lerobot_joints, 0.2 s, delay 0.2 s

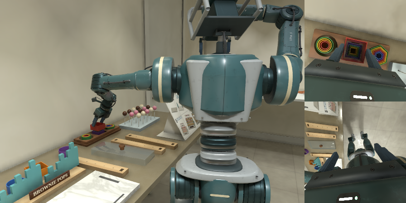R joints 141 15 -90 94 -39 98 -97, 289 2 501, 0 0 -100, 0 -100 0, 110. L joints 74 73 -99 65 -119 55 79, 458 687 89, 17 50 -85, 94 -33 0, 65. Torso joints 480. Base. Camera -854 98 527, 96 17 -21, 17 -98 -2
{"right_j1.pos": 141.3, "right_j2.pos": 14.9, "right_j3.pos": -90.3, "right_j4.pos": 94.5, "right_j5.pos": -39.3, "right_j6.pos": 97.8, "right_j7.pos": -96.8, "right_grip.pos": 100, "left_j1.pos": 74.4, "left_j2.pos": 73.4, "left_j3.pos": -99.1, "left_j4.pos": 65.5, "left_j5.pos": -118.7, "left_j6.pos": 55.4, "left_j7.pos": 79.5, "left_grip.pos": 59, "t1.pos": 480.1, "forward.pos": 0.0, "left.pos": 0.0, "turn_left.pos": 0.0}

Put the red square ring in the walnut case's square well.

{"right_j1.pos": 141.3, "right_j2.pos": 14.9, "right_j3.pos": -90.3, "right_j4.pos": 94.5, "right_j5.pos": -39.3, "right_j6.pos": 97.8, "right_j7.pos": -96.8, "right_grip.pos": 100, "left_j1.pos": 73.7, "left_j2.pos": 72.9, "left_j3.pos": -99.2, "left_j4.pos": 64.8, "left_j5.pos": -118.6, "left_j6.pos": 54.6, "left_j7.pos": 79.8, "left_grip.pos": 56, "t1.pos": 480.1, "forward.pos": 0.1, "left.pos": -0.1, "turn_left.pos": 0.0}
